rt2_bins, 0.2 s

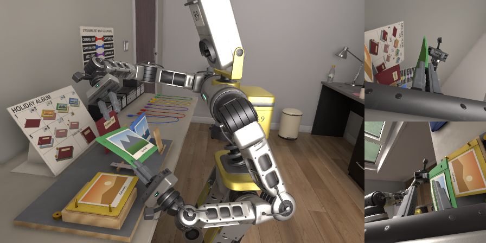R 430 121 293, -39 72 -57, 74 -12 -66, 35. L 341 228 162, 71 -52 48, -52 8 85, 5. Base. Camera 262 888 545, -7 -94 -34, -100 6 4

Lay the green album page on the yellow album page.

0 127 127 128 133 114 123 174 136 143 122 132 154 135 255 128 128 128
